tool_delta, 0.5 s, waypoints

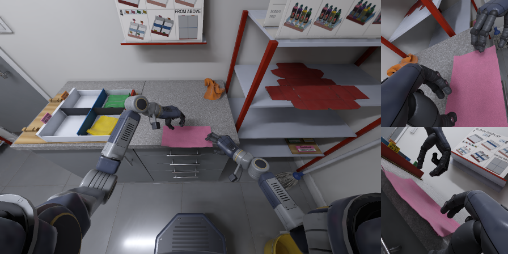R 110 620 367, -45 74 50, -49 -67 55, 65, tips 15 7 125, 24 87 126, 6 87 126, -10 40 66, -21 39 59. L -69 549 436, 12 99 6, -88 13 -46, 30, tips 15 -24 125, 24 -69 126, 7 -69 125, -10 -40 66, -21 -39 59. Base. Head 0 52. Camera 636, 0 79 61, 100 0 0

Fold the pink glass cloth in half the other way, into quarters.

R501492505500500500495t500501500i500497499m500497500r500500499l500500500 L500500500500500500501t500500500i500500500m500500500r500500500l500500500 B500500500
